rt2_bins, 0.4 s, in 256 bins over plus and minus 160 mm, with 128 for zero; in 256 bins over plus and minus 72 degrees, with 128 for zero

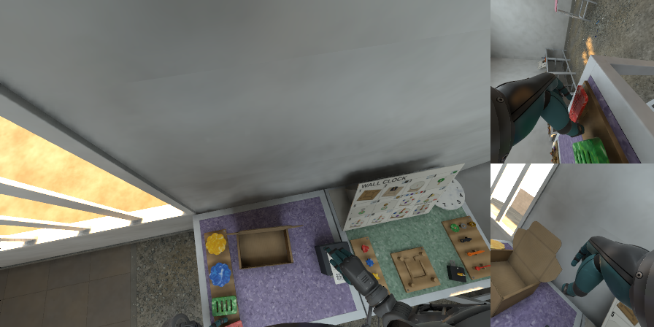R 122 -281 230, 51 23 -83, 76 33 56, 28, tips 15 17 124, 15 77 125, 6 43 75, -10 40 66. L -74 115 32, 10 -71 -69, 99 15 0, 41, tips 14 -9 125, 15 -85 125, 6 -43 74, -10 -41 66. Base. Head -11 69. Camera 215 -11 989, 36 -7 -93, -20 -98 0

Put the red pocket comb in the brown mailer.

0 128 128 128 128 128 128 182 128 128 128 128 128 128 128 128 128 128 128 128 128 128 126 128 128 128 161 128 124 128 128 132 128 128 128 128 128 128 128 128 128 128 128 128
